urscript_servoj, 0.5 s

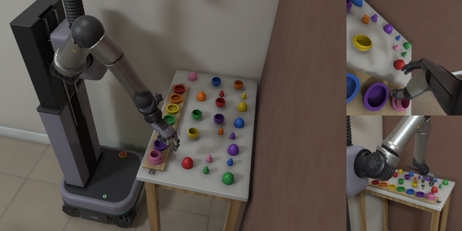R joints 150 20 -2 130 -134 -29 137, 449 -240 887, -1 -1 -100, 91 -42 0, 52, tips 13 7 104, 20 72 105, 6 72 105, -8 34 55. Torso joints 739. Base. Camera 646 -999 1796, -16 70 -70, 97 23 0
servoj([2.6103, 0.3441, -0.0405, 2.2640, -2.3308, -0.5035, 2.3922])
rq_move(89)
set_thumb([0.013, 0.007, 0.104])
set_index([0.020, 0.072, 0.105])
set_middle([0.006, 0.072, 0.105])
set_ring([-0.008, 0.034, 0.055])
set_torso([0.739])
set_base([0.000, 0.000, 0.0000])

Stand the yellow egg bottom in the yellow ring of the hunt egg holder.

servoj([2.4482, 0.1135, 0.1577, 2.0171, -2.2204, -0.3480, 2.3066])
rq_move(88)
set_ring([-0.009, 0.034, 0.055])
set_base([0.000, 0.000, -0.0001])
